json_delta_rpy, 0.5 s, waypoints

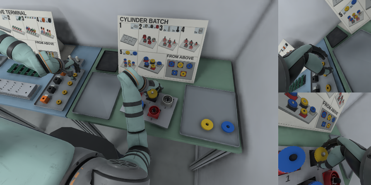R 450 -184 54, 1 0 -100, 65 -76 0, 42, tips 7 12 104, 23 66 105, 6 67 106. L 403 182 131, 0 0 -100, -96 -27 0, 36, tips 13 -15 104, 20 -64 105, 6 -64 105. Base. Camera 74 -296 661, 50 24 -83, 32 -94 -8

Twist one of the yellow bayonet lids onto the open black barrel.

{"right": {"position": {"x": -1.3, "y": -1.1, "z": 5.7}, "rotation": {"roll": 0.0, "pitch": 0.1, "yaw": -0.8}, "grip": 0.71, "thumb": {"thumb_x": 1.2, "thumb_y": -9.7, "thumb_z": 0.0}, "index": {"index_x": -1.3, "index_y": 9.7, "index_z": 0.0}, "middle": {"middle_x": 0.0, "middle_y": 9.0, "middle_z": -0.1}}, "left": {"position": {"x": -0.1, "y": -0.1, "z": 0.1}, "rotation": {"roll": 0.1, "pitch": 0.0, "yaw": 0.0}, "thumb": {"thumb_x": 0.1, "thumb_y": 0.2, "thumb_z": 0.0}, "index": {"index_x": 0.0, "index_y": 0.4, "index_z": 0.0}, "middle": {"middle_x": 0.0, "middle_y": -0.1, "middle_z": 0.0}}, "base": {"forward": 0.1, "left": 0.0, "turn_left": 0.0}}
